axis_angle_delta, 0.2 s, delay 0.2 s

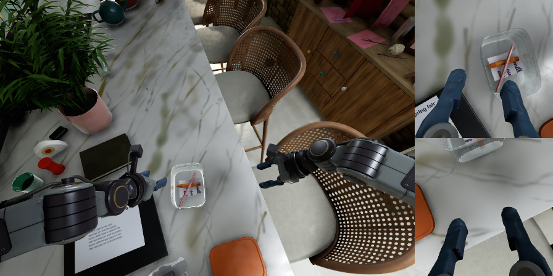R 379 -185 165, 5 58 -81, 100 -8 0, 40. L 388 133 186, 45 -23 -86, -46 -89 0, 40. Base. Camera 226 -5 680, 49 -4 -87, -8 -100 0

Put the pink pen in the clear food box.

right position: 0.0 0.0 0.0; rotation: -1.00 0.07 -0.03 0.1
left position: -1.0 2.8 1.1; rotation: 0.47 0.88 -0.02 0.4
base: 0.0 0.0 0.0
